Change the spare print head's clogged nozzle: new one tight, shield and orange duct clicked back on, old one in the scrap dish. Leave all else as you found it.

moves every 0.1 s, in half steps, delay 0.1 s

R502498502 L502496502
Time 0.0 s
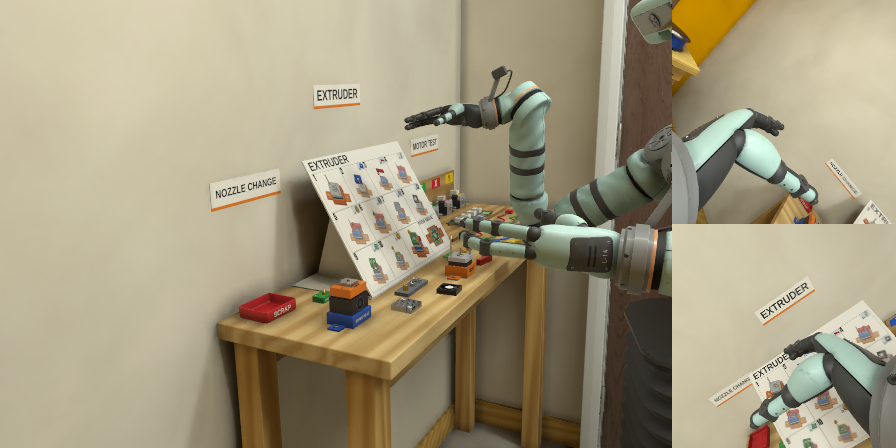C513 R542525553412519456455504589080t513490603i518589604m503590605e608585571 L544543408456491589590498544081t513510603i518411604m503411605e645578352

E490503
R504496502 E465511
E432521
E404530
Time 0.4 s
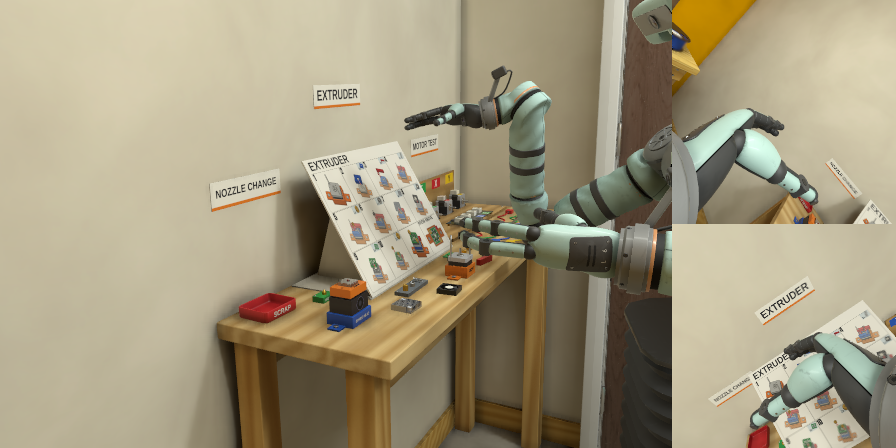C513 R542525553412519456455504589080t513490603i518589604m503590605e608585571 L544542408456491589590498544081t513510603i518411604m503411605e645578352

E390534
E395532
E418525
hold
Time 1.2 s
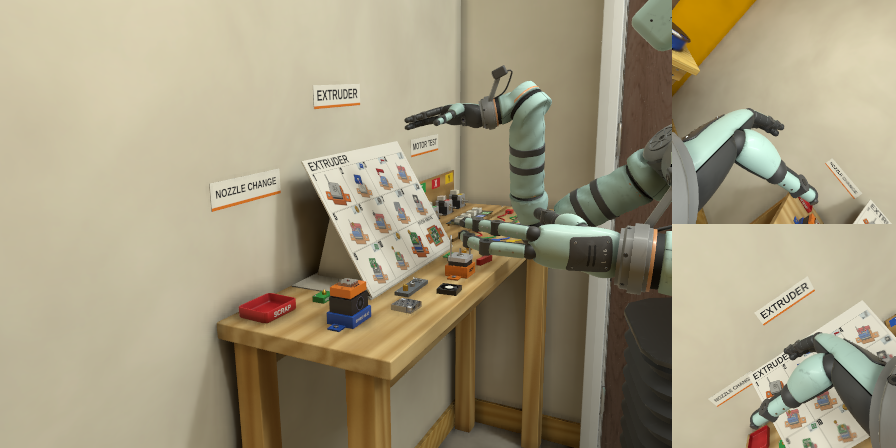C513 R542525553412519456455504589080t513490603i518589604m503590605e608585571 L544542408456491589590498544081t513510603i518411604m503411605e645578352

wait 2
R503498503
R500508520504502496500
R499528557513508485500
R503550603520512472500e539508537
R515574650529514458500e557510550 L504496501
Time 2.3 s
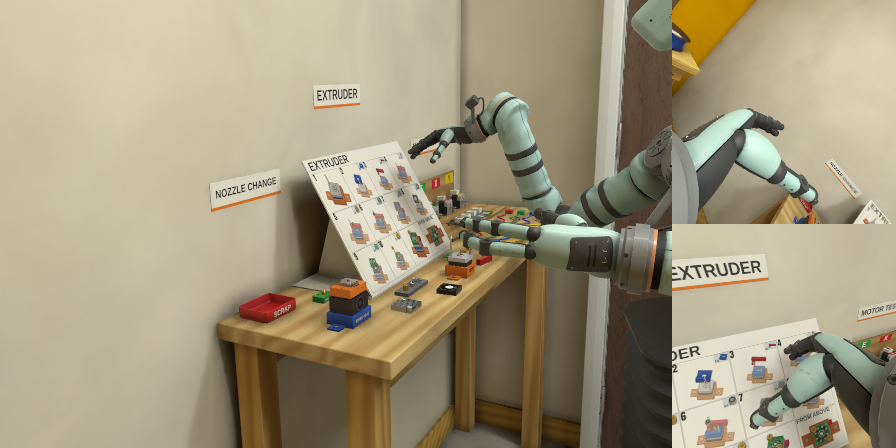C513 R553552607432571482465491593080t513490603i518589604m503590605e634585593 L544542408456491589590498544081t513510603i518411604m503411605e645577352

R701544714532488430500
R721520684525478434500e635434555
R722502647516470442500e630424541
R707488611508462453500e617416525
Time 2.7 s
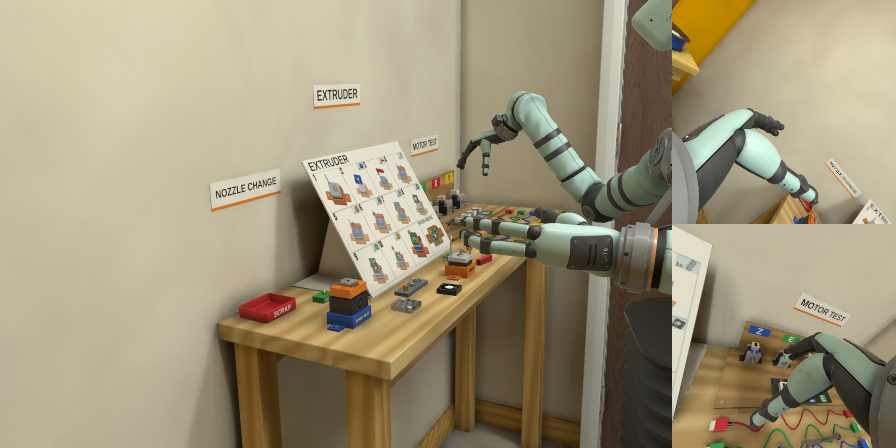C513 R592562648472596494451491587080t513490603i518589604m503590605e657577603 L544542409456491589590498544081t513510603i518411604m503411605e645577352

R683476581503458466500e602412512
R655466558504460479500e582416504
R621460538506464489500e559422501
R587456524506468494500e541430496
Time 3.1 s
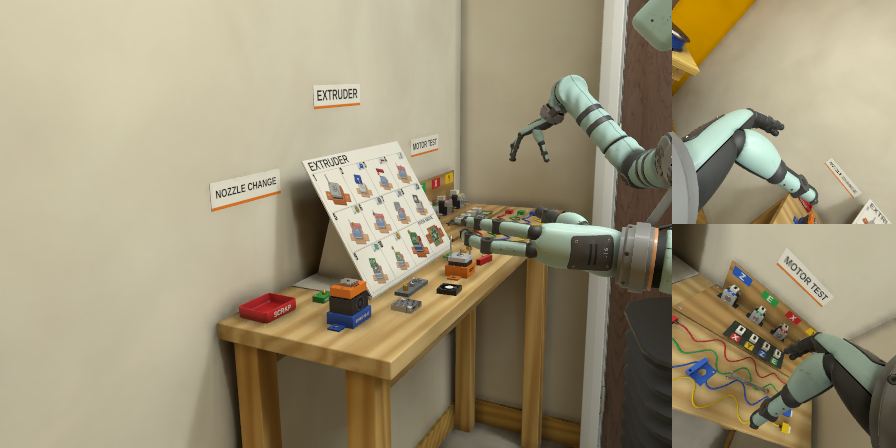C513 R633558669498600494426503568080t513490603i518589604m503590605e679558607 L544542409456491589590498544081t513510603i518411604m503411605e645578352

R559458515507474499500e527442496
R537466509508480500500e517460497
R520480503506488500500e509478494
R508492500
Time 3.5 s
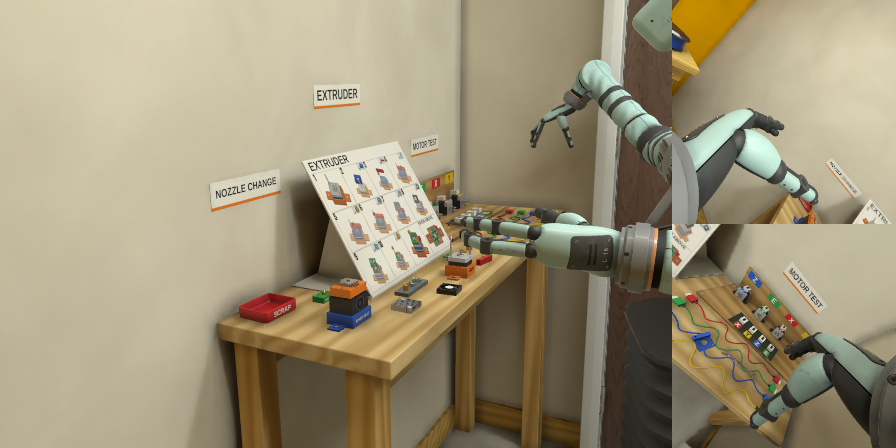C513 R647550674500600499414500551080t513490603i518589604m503590605e686545607 L544542409456491589590498544081t513510603i518411604m503411605e645578352

hold
R501496499
hold
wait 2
R501494496
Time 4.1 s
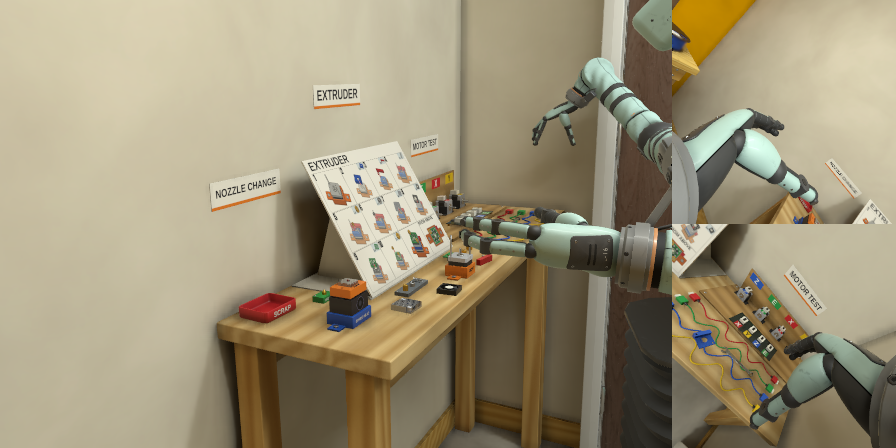C513 R648550674500600500413500549080t513490603i518589604m503590605e686544607 L544542409456491589590498544081t513510603i518411604m503411605e645578352

R503494494
hold
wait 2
Rm500497500
Ri498500500m500480498
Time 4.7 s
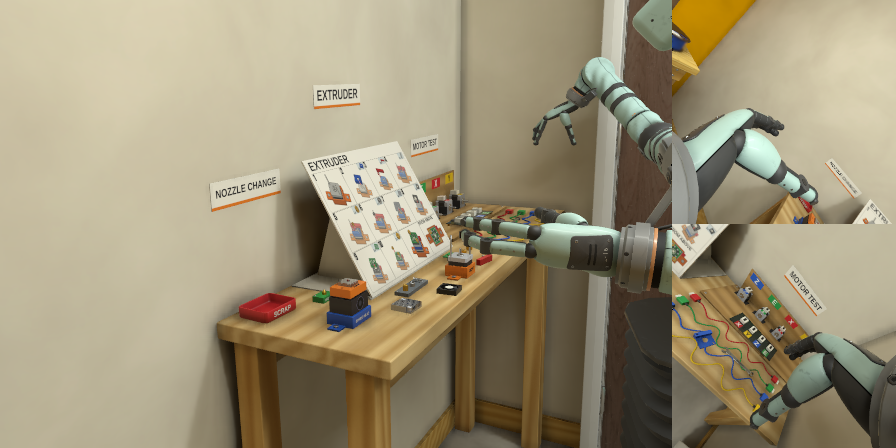C513 R649549674500600500413500549080t513490603i518589604m503590605e686544606 L544542409456491589590498544081t513510603i518411604m503411605e645578352

Ri496500500m500457483
Ri496500500m502453463
Ri497500500m502470463
Rm502489477
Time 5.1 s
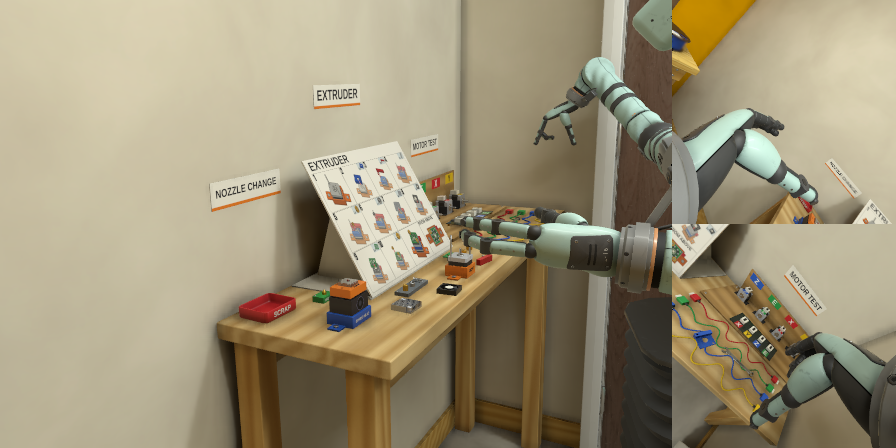C513 R649549674500600500413500549063t513490603i514589604m504542580e686544606 L544542409456491589590498544081t513510603i518411604m503411605e645578352

hold
Rm500499495
hold
B507498500
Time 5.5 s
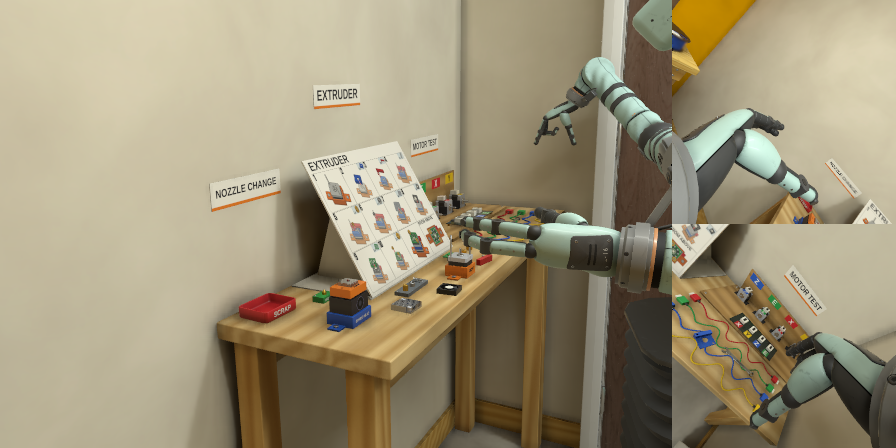C513 R649549674500600500413500549061t513489603i513589604m505537564e686544606 L544542409456491589590498544081t513510603i518411604m503411605e645578352

B521495499
B535492498
B542490498
R487502507 B541491499
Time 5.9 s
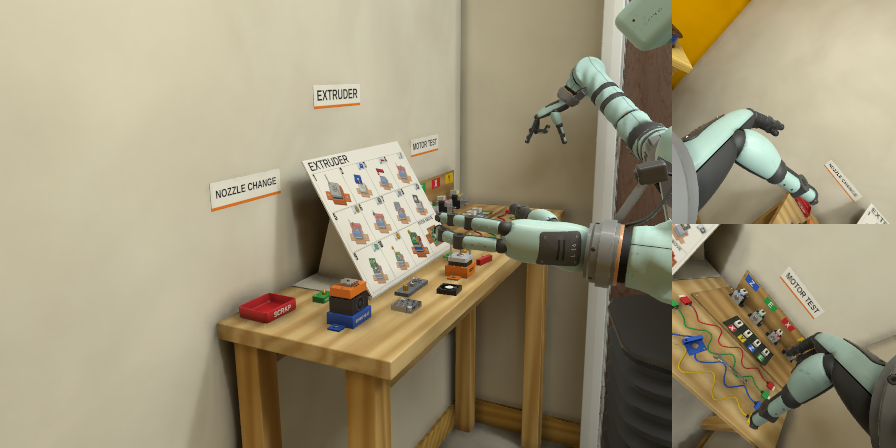C513 R641549679500600500413500550061t513489603i513589604m505537563e679544611 L535542414456490589590498544081t513510603i518411604m503411605e636578356

B533493499
B517496499
hold
hold
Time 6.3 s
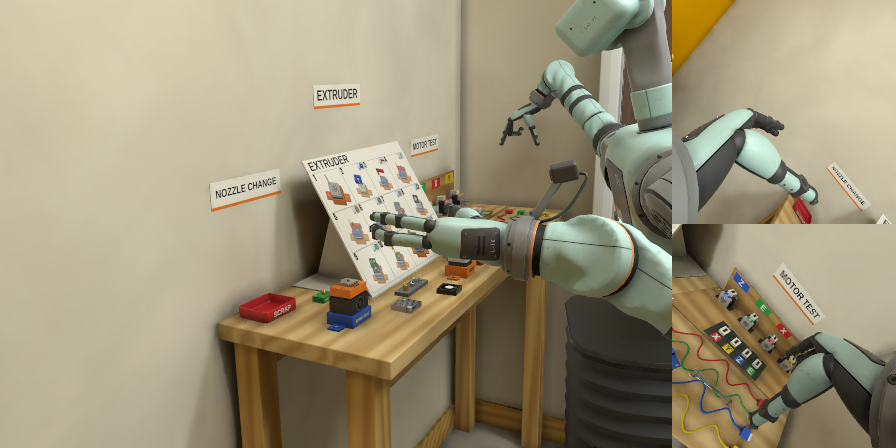C513 R628550686501600499413501550061t513489603i513589604m505537563e667544617 L522543422456491590590497544081t513510603i518411604m503411605e624577363

hold
hold
hold
hold
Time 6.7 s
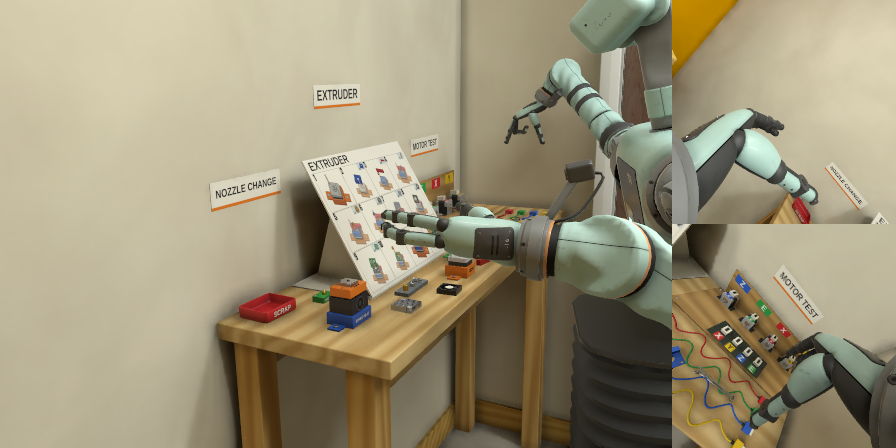C513 R630549685500600500413500550061t513489603i513589604m505537563e667544617 L524542420456491590590498544081t513510603i518411604m503411605e624578363

hold
hold
hold
hold
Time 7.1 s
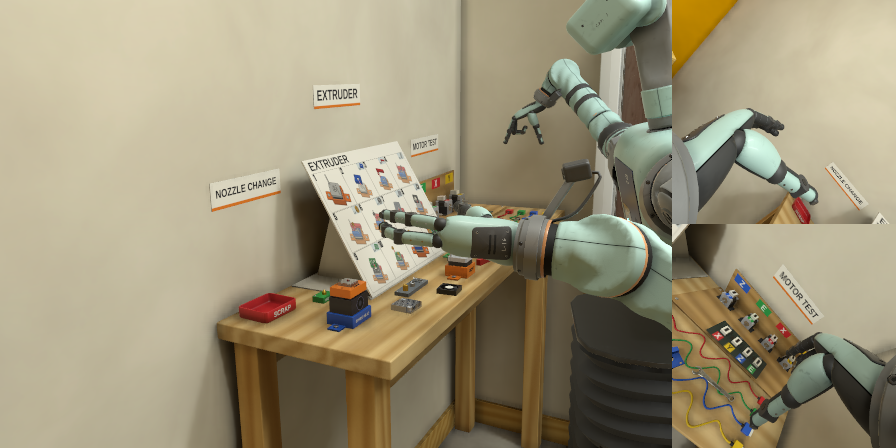C513 R630549685500600500413500550061t513489603i513589604m505537563e667544617 L524542420456491590590498544081t513510603i518411604m503411605e624578363

L499500501
L496504510494504503500e487506501
L491512525487508504500e472512503
L486520542480512506500e455520505
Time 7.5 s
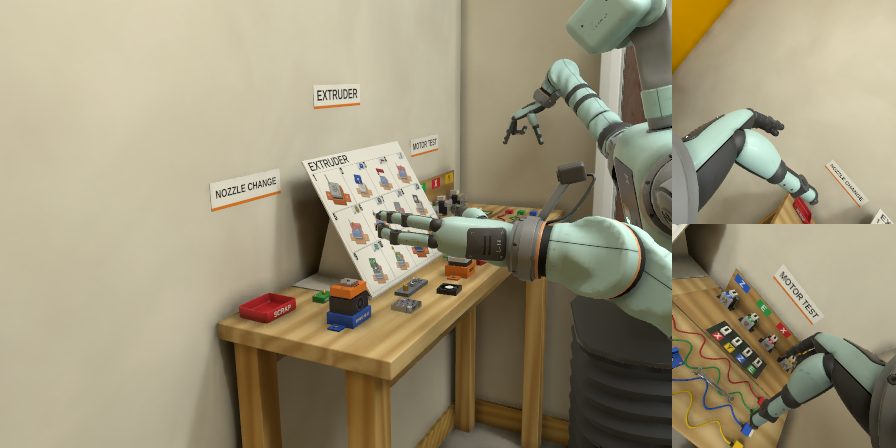C513 R630549685500600500413500550061t513489603i513589604m505537563e667544617 L523543423458493591591500542081t513510603i518411604m503411605e623578363

L479528558475518508500e438524511
L473534572470522510500e422528515
L467540580470524507500e411528524
L457544585473526501500e399528532
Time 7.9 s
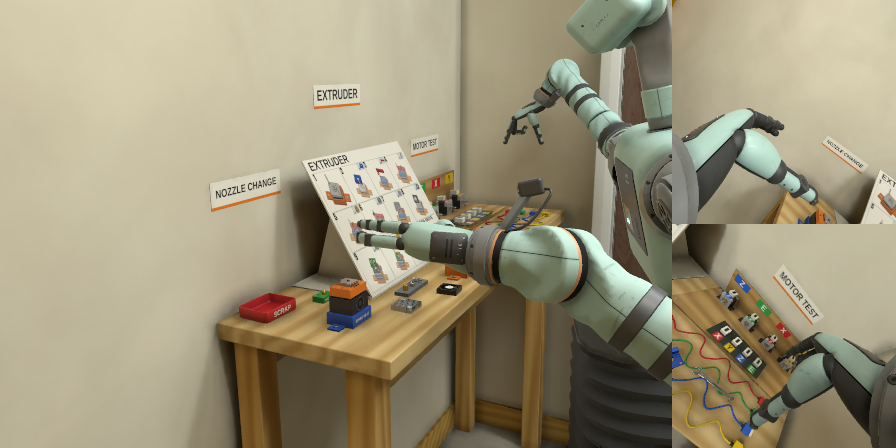C513 R630549685500600500413500550061t513489603i513589604m505537563e667544617 L517551437472510595595513527081t513510603i518411604m503411605e609584365

L451546593475528494500e389522542
L451550602473528490500e382516552
L457546613470530490500e379504560
L465542619465534493500e378490564
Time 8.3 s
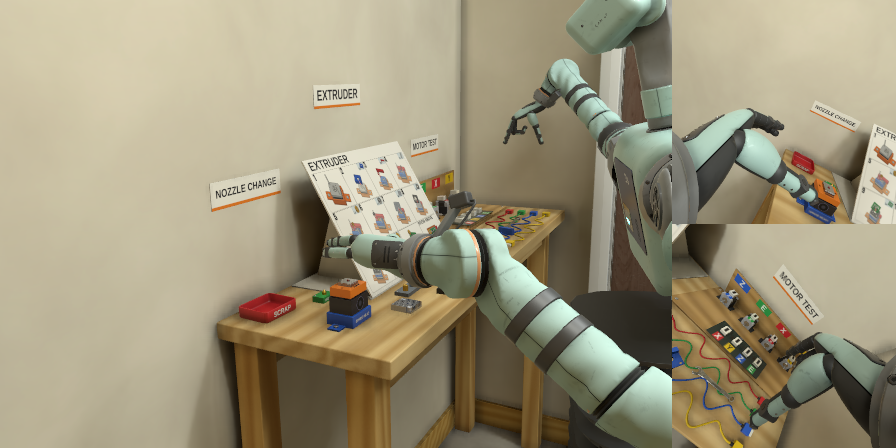C513 R630549685500600500413500550061t513489603i513589604m505537563e667544617 L506564463497532595599511500081t513510603i518411604m503411605e579590378

L475538620459536498500e381474570
L484532612455534503500e389460570
L490526600452532508500
L493520583452530511500
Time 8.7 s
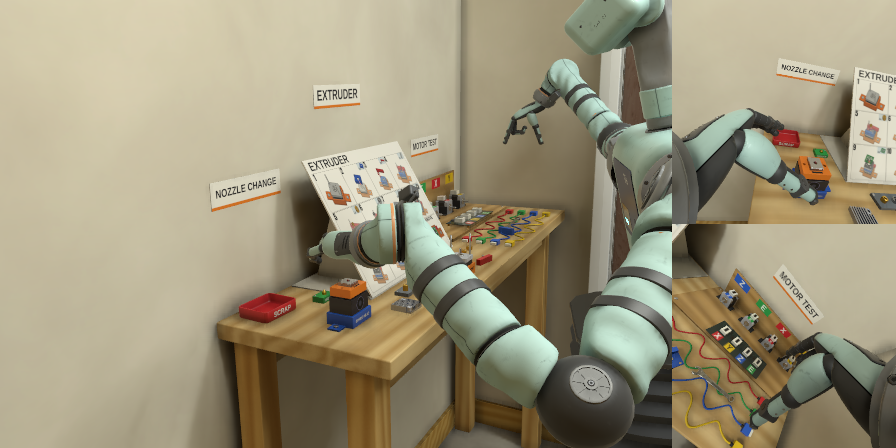C513 R630549685500600500413500550061t513489603i513589604m505537563e667544617 L502573485518558580596507473081t513510603i518411604m503411605e559585389

L493514566453526512500
L491508548456522513500e439436555
L490502532462518513500e452438545
L491498520469512514500e466450537
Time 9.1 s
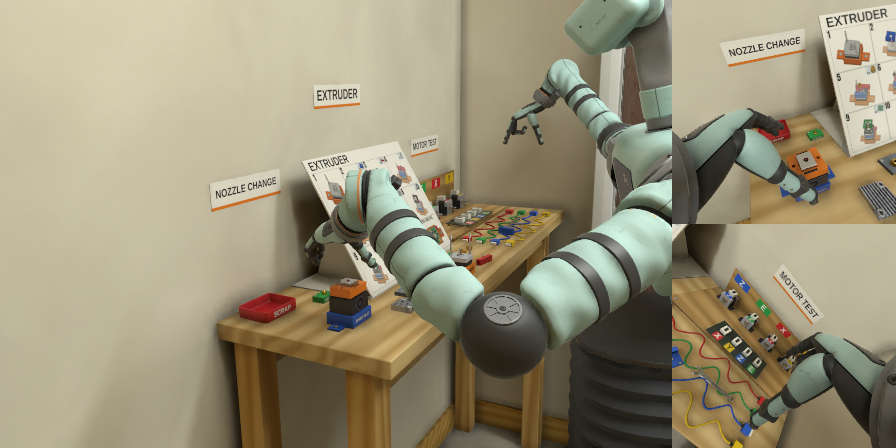C513 R630549685500600500413500550061t513489603i513589604m505537563e667544617 L500577499525583550588502453081t513510603i518411604m503411605e543572403

L493496513477508511500e476464530
L496494507484506507500e484476521
hold
L500496497499500501500
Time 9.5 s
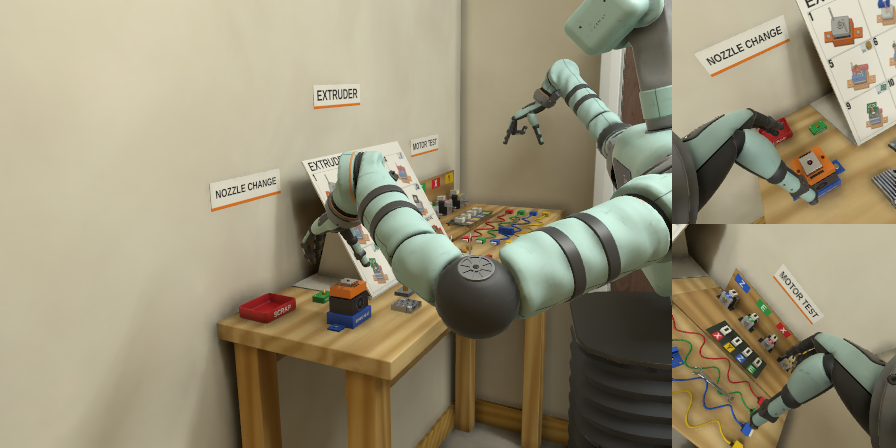C513 R630549685500600500413500550061t513489603i513589604m505537563e667544617 L498577501521591535585500448081t513510603i518411604m503411605e537563409

hold
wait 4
L503494497
hold
L501496496
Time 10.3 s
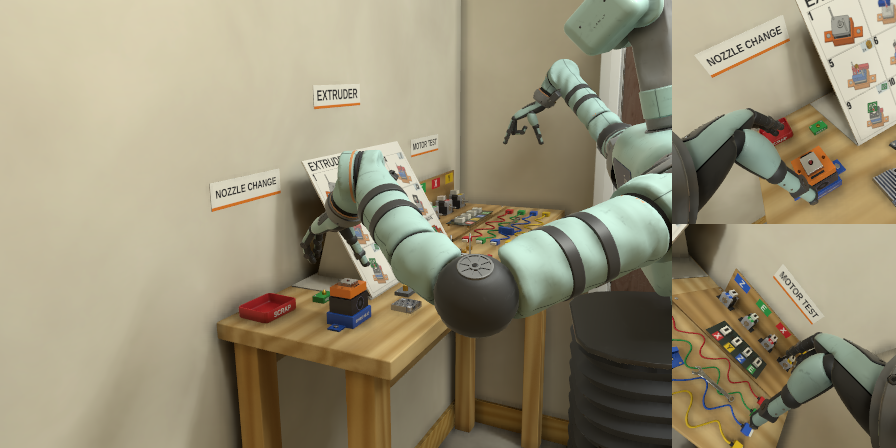C513 R630549685500600500413500550061t513489603i513589604m505537563e667544617 L498577501521591535585500448081t513510603i518411604m503411605e537563409

hold
hold
L508514506493500504500t500498501i500502501m500503500
L515534513486502508500t500492501i500508501m500508500
L517544514484502510500t500494501m500501500
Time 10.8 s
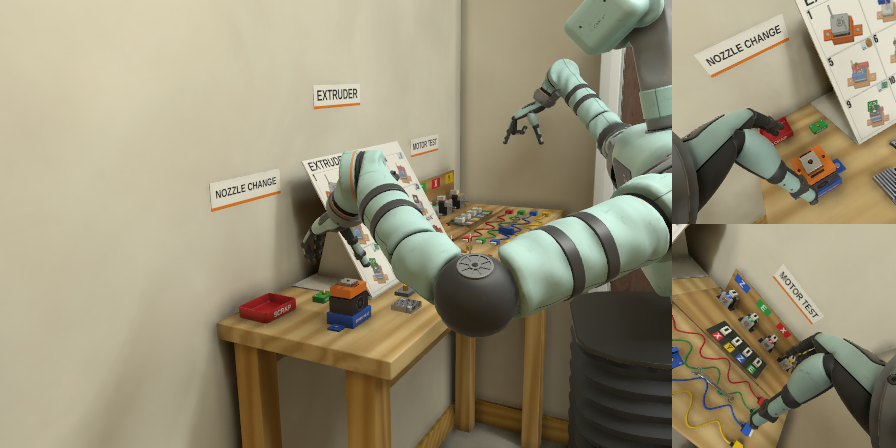C513 R630549685500600500413500550061t513489603i513589604m505537563e667544617 L499580502519593531585500448081t513509604i518412605m503412605e536564410

L517548514487500510500t500485503i500510502m500506500
L513540510t500498500i500501500m500502500
L508526506499500501500t500498500i500503500m500505500
L504512501i500500499m500505500
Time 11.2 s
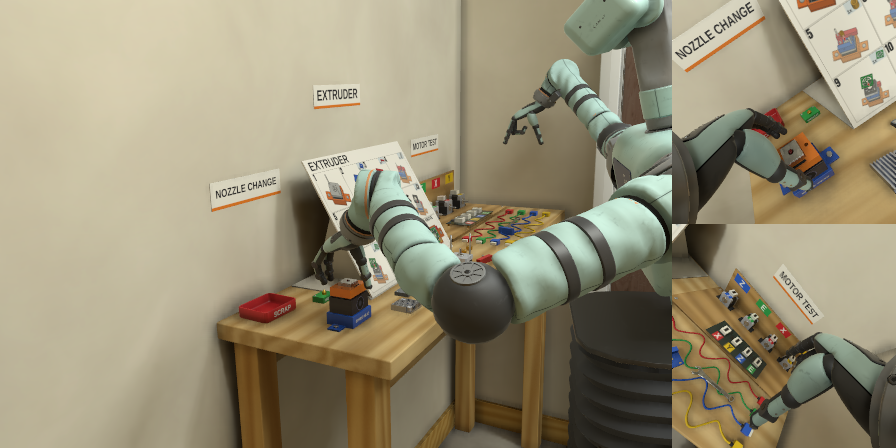C513 R630549685500600500413500550061t513489603i513589604m505537563e667544617 L502589505515596524585500448066t513499606i518421606m503417605e537567412

Lt500499500m500501500
Lt501479500i500512501m500508500
Lt500501499i500501500m500502500
Lt500500499i500502500m500502500
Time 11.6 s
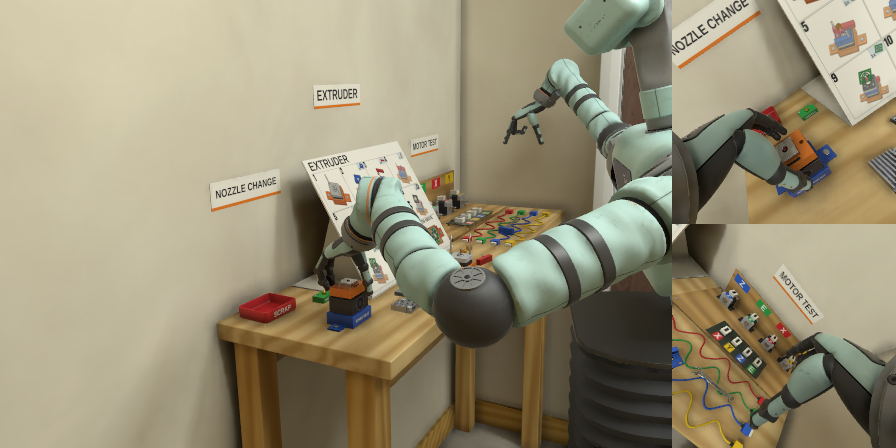C513 R630549685500600500413500550061t513489603i513589604m505537563e667544617 L502591505514596524585500448060t513496606i518424606m504421605e537568413

Lt499507499i500496499m500502500
Lt500499499i500501499m500505500
Lt500497500i500503500
Lt500496500i500504500m500505500
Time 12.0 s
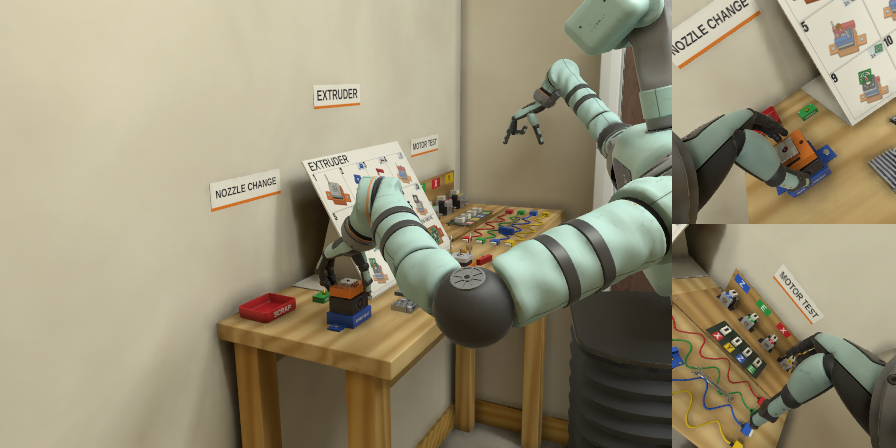C513 R630549685500600500413500550061t513489603i513589604m505537563e667544617 L502591505514596524585500448057t513496605i518425606m504426605e537568413

Lt500495500i500505500m500505500
Lm500505500
Lt500496500i500505500m500505500
Lt500496500i500505500m500505500
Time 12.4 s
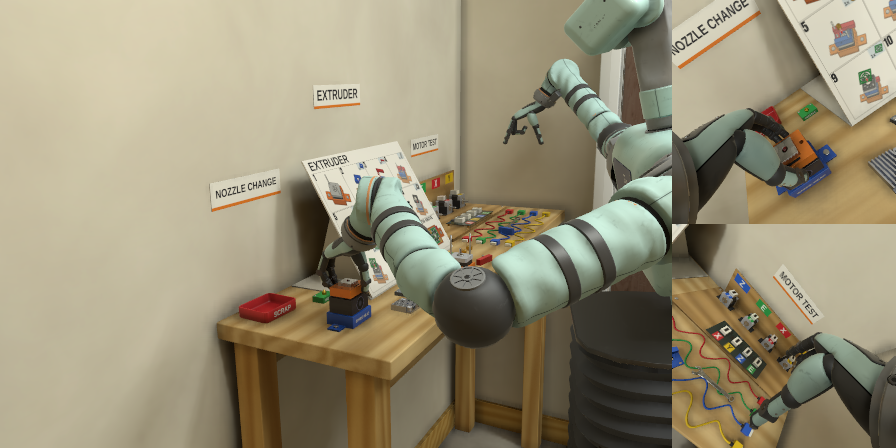C513 R630549685500600500413500550061t513489603i513589604m505537563e667544617 L502591505514596524585500448047t513491605i518431605m504432605e537568413

Lt500496500i500505500m500505500
Lt500496500i500505500m500500499
Lt500496500i500500499m500499500
Lt501486497i500510498m500506498
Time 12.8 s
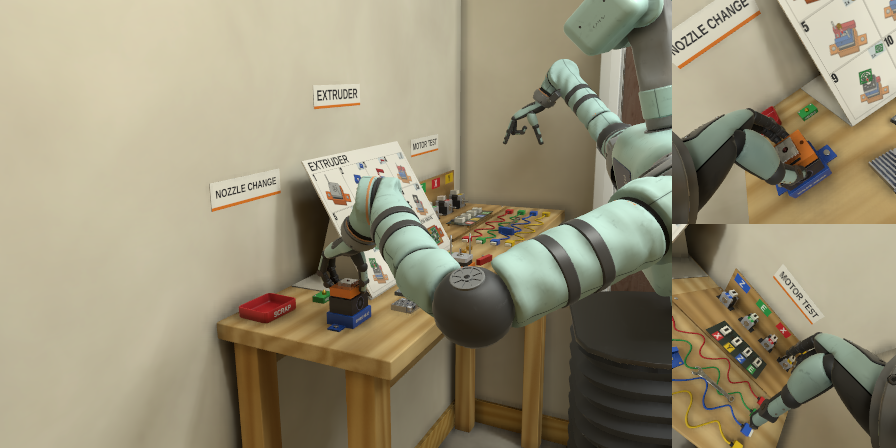C513 R630549685500600500413500550061t513489603i513589604m505537563e667544617 L502591505514596524585500448040t513487605i518435605m504434605e537568413

Lt503468490i499522494m500514496
Lt505455478i499533488m500520493
hold
Lt505455477i499533487m501520493
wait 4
L501490499
L501486499
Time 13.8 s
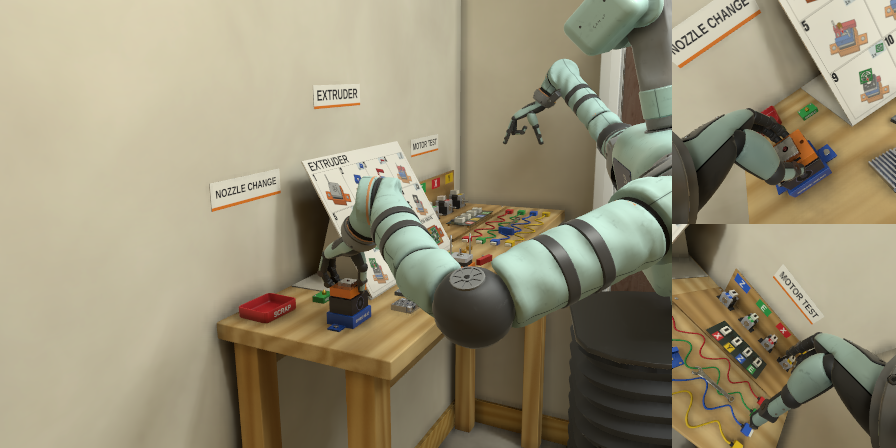C513 R630549685500600500413500550061t513489603i513589604m505537563e667544617 L502591505515596524585500448035t513484604i519436605m504436605e537568413

L501480499
L503476497
L503480497
L500482497t507454476m499519494
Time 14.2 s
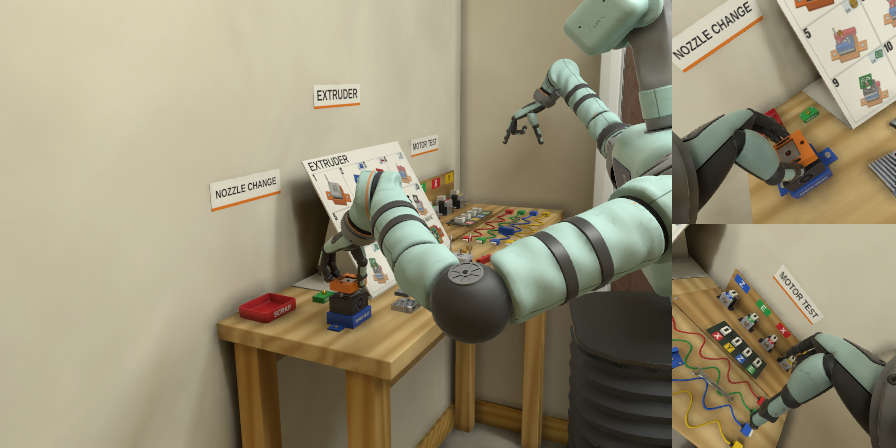C513 R630549685500600500413500550061t513489603i513589604m505537563e667544617 L502588505514596524585500448035t513485604i519437605m505436605e536566413

L500482497
L500480497
L501476499
L503476497
